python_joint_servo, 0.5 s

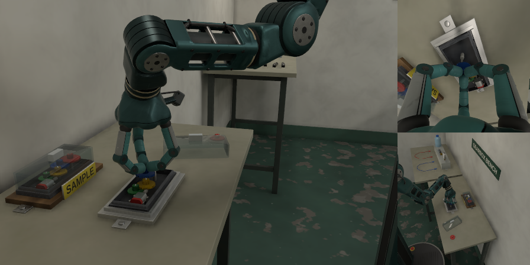R joints -55 22 72 -40 -99 -85, 371 296 41, 0 -1 -100, -72 70 0, 5, tips 0 -11 136, 9 5 136, -9 5 136. Torso joints 739. Base. Camera 37 798 315, 39 -86 -32, -91 -41 1
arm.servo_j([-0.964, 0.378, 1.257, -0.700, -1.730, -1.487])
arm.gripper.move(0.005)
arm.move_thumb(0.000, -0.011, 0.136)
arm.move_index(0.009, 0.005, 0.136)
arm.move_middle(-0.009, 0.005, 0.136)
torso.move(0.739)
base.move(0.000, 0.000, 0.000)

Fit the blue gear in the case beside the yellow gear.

arm.servo_j([-0.964, 0.380, 1.227, -0.698, -1.708, -1.468])
arm.gripper.move(0.000)
arm.move_thumb(0.000, -0.008, 0.133)
arm.move_index(0.005, 0.001, 0.133)
arm.move_middle(-0.005, 0.000, 0.132)
